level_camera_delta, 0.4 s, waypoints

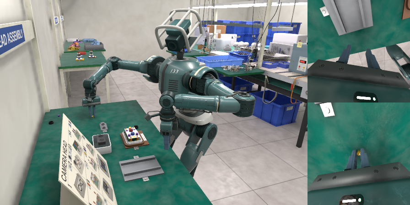R -402 615 1380, 0 100 0, -92 0 -40, 12. L 58 538 891, 1 100 -1, 18 0 98, 45. Base. Camera 1434, 0 36 93, 100 0 0

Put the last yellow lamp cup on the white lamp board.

R513480484500500500496 L500500500500501500500
